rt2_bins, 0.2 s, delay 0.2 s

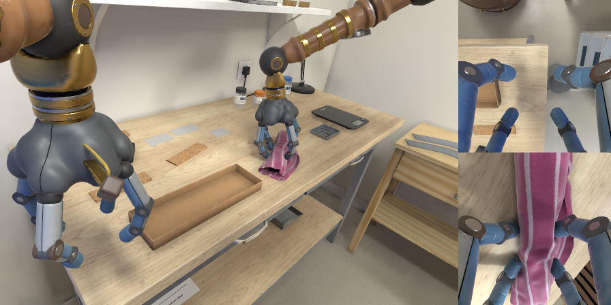R 584 -283 928, -21 -12 -97, -95 26 18, 65, tips 0 -42 179, 43 1 179, 0 43 179, -42 0 179. L 484 332 1049, 0 0 -100, -70 72 0, 80, tips 0 50 179, 49 0 179, 0 -50 179, -50 0 179. Base. Camera 161 407 1367, 59 -63 -51, -68 -72 10

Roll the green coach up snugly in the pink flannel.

0 129 127 128 128 128 128 196 128 131 128 126 128 128 128 126 128 131 128 128 128 128 128 128 128 128 151 128 128 128 128 128 128 128 128 128 128 128 128 128 128 128
